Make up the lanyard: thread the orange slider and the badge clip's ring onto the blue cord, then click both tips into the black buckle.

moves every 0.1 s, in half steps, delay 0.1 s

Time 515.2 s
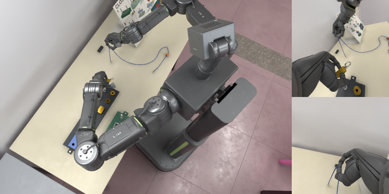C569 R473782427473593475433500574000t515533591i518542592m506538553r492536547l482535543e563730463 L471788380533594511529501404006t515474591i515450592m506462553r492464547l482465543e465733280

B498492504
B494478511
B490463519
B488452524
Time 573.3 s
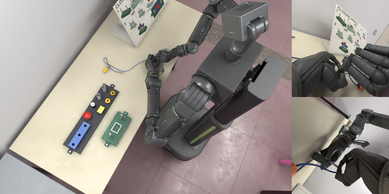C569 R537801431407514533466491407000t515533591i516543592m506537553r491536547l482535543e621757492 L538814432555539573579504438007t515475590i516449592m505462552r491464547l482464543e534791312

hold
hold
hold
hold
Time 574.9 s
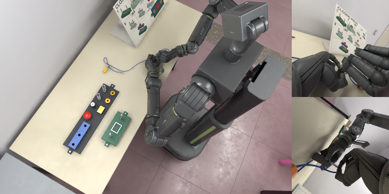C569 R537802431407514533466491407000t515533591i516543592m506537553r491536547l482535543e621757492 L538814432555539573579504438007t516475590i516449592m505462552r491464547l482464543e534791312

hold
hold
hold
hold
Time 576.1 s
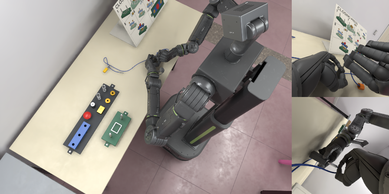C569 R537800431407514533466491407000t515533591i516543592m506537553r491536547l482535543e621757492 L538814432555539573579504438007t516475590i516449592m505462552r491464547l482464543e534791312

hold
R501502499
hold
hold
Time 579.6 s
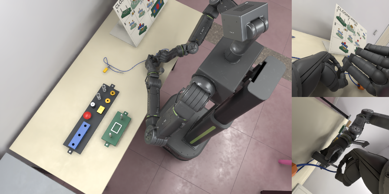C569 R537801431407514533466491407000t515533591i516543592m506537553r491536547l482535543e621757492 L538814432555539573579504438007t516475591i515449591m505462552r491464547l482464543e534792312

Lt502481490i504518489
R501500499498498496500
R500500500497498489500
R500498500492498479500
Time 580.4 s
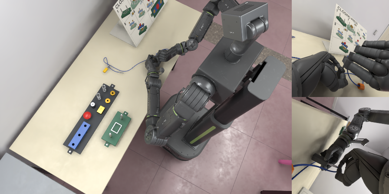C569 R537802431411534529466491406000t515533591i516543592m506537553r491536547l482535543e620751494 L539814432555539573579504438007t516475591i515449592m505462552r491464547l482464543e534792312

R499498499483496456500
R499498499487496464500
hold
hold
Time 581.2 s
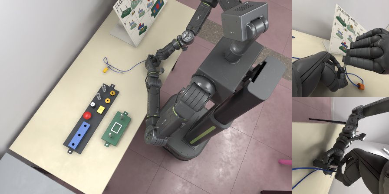C569 R536803431422559523466491406000t515533591i516543592m506537553r491536547l482535543e615741496 L539814432555539573579504438007t516475591i515449592m505462552r491464547l482464543e534791312

hold
hold
R499500499
R496502502
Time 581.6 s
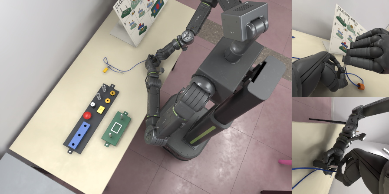C569 R536803431422559523466491406000t515533591i516543592m506537553r491536547l482535543e615741496 L538814432555539573579504438007t515475591i516449592m505462552r491464547l482464543e534791312

R496506502t501509495i502491494
R497508500t500506496i501493496
R500510500t501507496i502493495 Lt501489495i502511493
R501510499t501509495i502492494 Lt501487494i502513492
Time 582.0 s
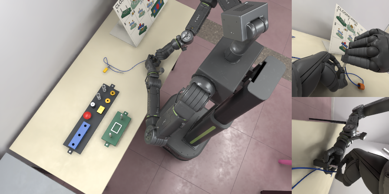C569 R536803431422558523466491406000t515533591i516543592m506537553r491536547l482535543e615742496 L539815432555539573579504438007t515475591i516449592m505462552r491464547l482464543e534792312

R501512499i502491494e496504499 Lt502486493i502514491
R503514500t501510494i502490493 Lt502484492i501516490
Rt501511494i502489493 Lt503482490i502517488
Lt503481490i503518487
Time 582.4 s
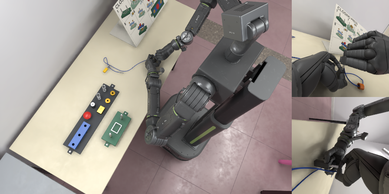C569 R536804431422558523466491406000t515533590i516543591m506537553r491536547l482535543e614742496 L539814432555539574579504439007t514475591i516449592m505462552r491464547l482464543e534791312

R501510501i502489494
hold
hold
R501512501
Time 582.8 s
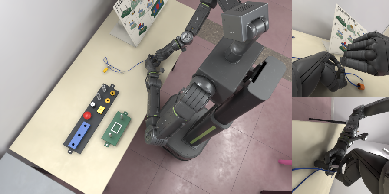C569 R536804431422558523466491406000t514534590i516544591m506537553r491536547l482535543e614742496 L539814432555539573579504438007t514475591i516449592m505462552r491464547l482464543e534791312

R501514501
hold
R500514503
hold
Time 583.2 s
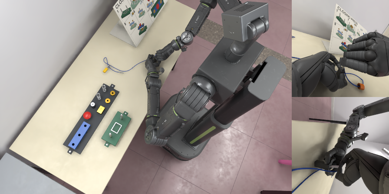C569 R536804431422558523466491406000t514534590i516544591m506537553r491536547l482535543e614743496 L539814432555539573579504438007t514475591i516449592m505462552r491464547l482464543e534791312

hold
R500516503
R502520504
hold
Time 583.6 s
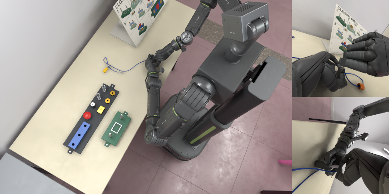C569 R536805431422558522466491406000t514534590i516544591m506537553r491536547l482535543e614743496 L539814432555539573579504438007t514475591i516449592m505462552r491464547l482464543e534791312

hold
hold
R502520504t502509495
R502524504
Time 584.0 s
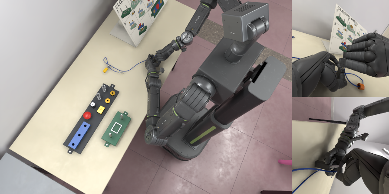C569 R536805431422558522466491406000t514535590i516545591m506537553r491536547l482535543e615743496 L539814432555539573579504438007t514475591i516449592m505462552r491464547l482464543e534791312

hold
hold
hold
Rt502506497i502488496
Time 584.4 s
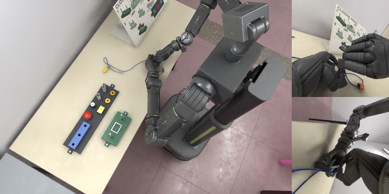C569 R536805430422558522466490406000t514535590i516546591m506537553r491536547l482535543e614744495 L539814432555539574579504438006t515475591i516449593m505462552r491464547l482464543e534792312

Rt501503499i501491498m500500501r500500501l500500501
Rm500500502r500499502l500499502
Rt503504498i502491496m500500503
Rt502505497i502493495 Lt501487492i502515490
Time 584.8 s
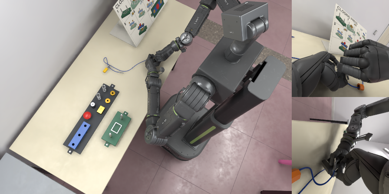C569 R536808432422559523466491407000t513535590i516543592m506537554r492535548l482535544e615745495 L538814433555539573579504438006t516475592i516449593m505462552r491464547l482464543e534791312

Ri502492495m500500501 Lt500492496i501510494
Rt502506496i501493495
Rt502507496i502492495m500500499
Rt502508496r500501499l501500499 Lt501490495i502508495
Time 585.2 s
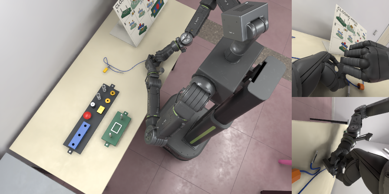C569 R536808431422558523466491406000t514535590i516542592m506537556r492535549l482534545e615745495 L538814432555539573579504438007t516476592i515450592m505462552r491464547l482464543e534791312

R503492500499500499500t502507496i502493495
R507480504497504497500t501501498i500499497m500500502r500500502l500500501
R512468511491512492500t501495500i500507500m499499504r500499503l500499505 L500494494499502501500
R518464516484524485500t501492501i499510501r500498506 L492484485495504506500
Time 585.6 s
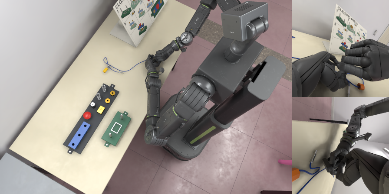C569 R536806432423560523465490407000t514534589i516543591m506537556r492535550l482534545e616743496 L538814432555539573579504438007t516476592i516450591m505462552r491464547l482464543e534791311

R521470516475534477500m500500502l500500503 L477476472487506515500
R519486514470540471500m500500502r500499503l500500501 L458474454475512526500
R518498513468544469500m500500504r500500502l500500501e496484502 L443478441465516536500t500488493i501510495
R516506515467546468500r500500501e493490499 L431488433460518542500t500486492i501511494
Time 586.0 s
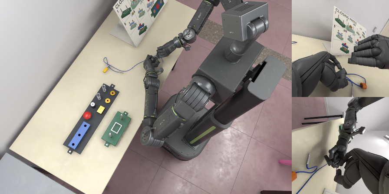C569 R540802435437573527445483418005t515527590i515552592m505536560r492534555l482533549e618739497 L534811427554551566575506434007t516476592i516450591m505462552r491464547l482464543e523782307

R516510515467546468500t500501500i500499499e493492499 L428496430457520545500t501484491i502513493
R516510515467546468500t500501500e496496499 L427500429456520546500t501483490i503514491
R516510515467546468500e497494500 L425502431456520546500t501481489i504516490
R518510516466546469500e499494499 L427504432456520546500t501480488i503517489
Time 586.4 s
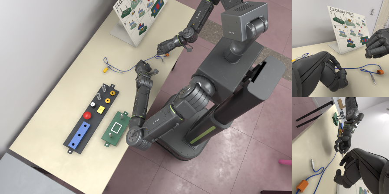C569 R543804437457587526425482437004t515527590i515552592m505536562r492534555l482533549e617738497 L523811416545576548567507426007t516476592i516450592m505462552r491464547l482464543e511769304

R516512515466546469500 L430510435459520543500
R513518512467546468500 L437518441461518538500
R510524506468546469500 L446522452469514532500
R507530501471542472500 L460522464476510524500t501482489i503516490
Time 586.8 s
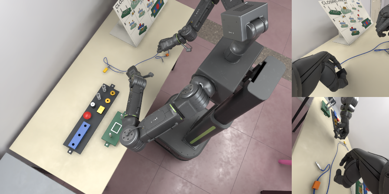C569 R546807440483598514406489467004t515527590i515552591m505536563r492534555l482533550e616737497 L508814403525595520556503417007t516476592i516450592m505462552r491464547l482464543e505756301

R504532498476534476500 L473516476485506516500t500487493i501511494
R501526496481526483500 L488510487t500490495i501508496
R501518496488516489500
R501508499494508495500
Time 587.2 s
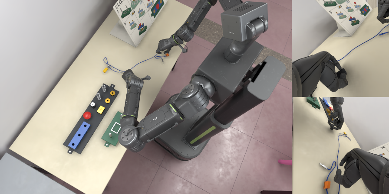C569 R547812439498600502401498486004t515527590i515552591m505536563r492534555l482533550e615739496 L503817398517598511553500415007t516476592i515450592m505462552r491464547l482464543e505755301

hold
L501498501
R501500499
hold
hold
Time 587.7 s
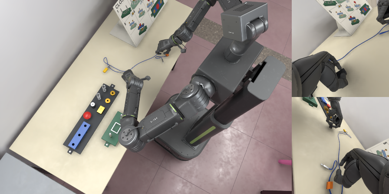C569 R547813439500600500401500489004t515527590i515552591m505536563r492534555l482533550e614740496 L503817398517598511553500415007t516476592i515450592m505462552r491464547l482464543e505755301

hold
R505508488 L503502500501500496500
R506518478500498500500 L501506501504500493500
R507532468500496500500 L500512503508500485500
R505540467500496500500e476536484 L499514501509500484500t499490495
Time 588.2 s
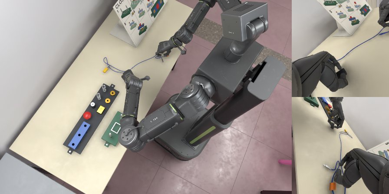C569 R548816436500600500401500488004t515527590i515552591m505536563r492534555l482533550e612743495 L503818399521597513553500415007t516476592i515450592m505462552r491464547l482464543e505755301

R506540476e482530487 L499512501509500484500
R505534486 L501508501506500490500
R504520496 L501504501
R504510498 L503502500503500497500
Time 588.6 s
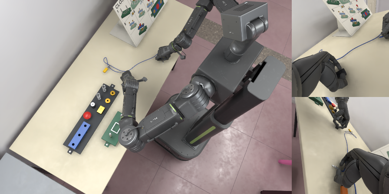C569 R548822433500600500401500487004t515527590i515552591m505536563r492534555l482533550e610747493 L503820399528595517553499415007t515475591i515450592m505462552r491464547l482464543e505755301

hold
hold
Ri500500501
hold
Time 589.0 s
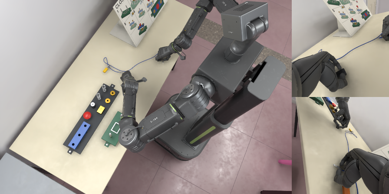C569 R548822433500600500401500487004t515528590i515551591m505536563r492534555l482533550e610748493 L503820399529594517553500415007t515475591i515449592m505462552r491464547l482464543e505755301

hold
Rt500504500i500495500 Lt500495498i501505498
Lt500500501i500501500
Rt500504500i500495500 Lt500501500i500499500
Rt500503500i501496500 Lt500502500i500498500
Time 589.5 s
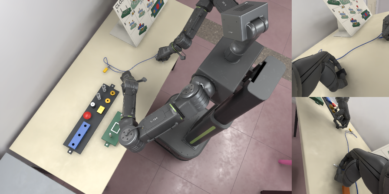C569 R548822433500600500401500487000t515531591i515547591m505536563r492534555l482533550e610748493 L503820399529594517553500415007t515476591i515449592m505462552r491464547l482464543e505755301

Rt500499500i500499500 Lt500503500i500497500
R503500500500498500500t500501498i500498498m500500499r500500499 Lt500504500i500496500
Rt501504497i501496497m500500497r500500497l501500498 Lt499507500i499491499m500501504r500500501l500501501
Rt501506496i501495497 Lt499504499m500502506r500502505l500501503
